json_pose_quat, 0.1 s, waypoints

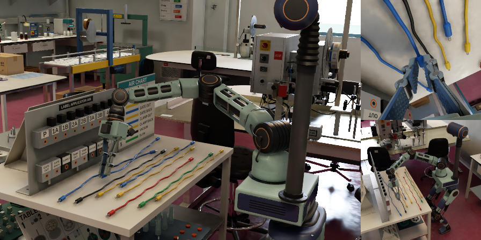R 607 168 54, -8 47 -88, -97 15 17, 13. Base. Camera -333 1477 678, 42 -87 -26, -89 -45 3
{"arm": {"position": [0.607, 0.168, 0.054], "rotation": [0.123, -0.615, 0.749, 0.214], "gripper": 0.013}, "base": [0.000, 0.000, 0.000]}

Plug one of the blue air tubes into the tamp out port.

{"arm": {"position": [0.606, 0.169, 0.073], "rotation": [0.142, -0.562, 0.790, 0.202], "gripper": 0.000}}
